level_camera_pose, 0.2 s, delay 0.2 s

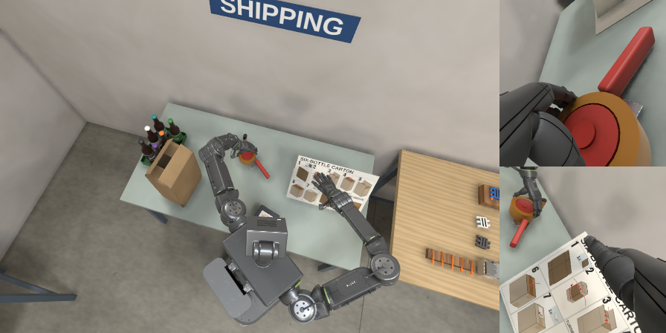R 343 1308 445, -1 100 5, -23 -5 97, 24, tips 47 87 63, 23 119 84, 4 129 86, -15 122 81, -33 103 71. L -12 1570 774, 0 100 0, -98 0 -18, 81, tips 13 19 99, 18 -96 100, 3 -95 102, -11 -90 102, -24 -89 85. Base. Camera 2370, 0 91 40, 100 0 0
R586827361499600505477495597024t500500500i500500500m500500500r500500500l500500500 L497893443500600500402500482081t500500500i500500500m500500500r500500500l500500500 B500500500

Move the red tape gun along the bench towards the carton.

Ri500502497r500501499 L496894443500600500404500527081t499468506i498521505m500513501r501508502
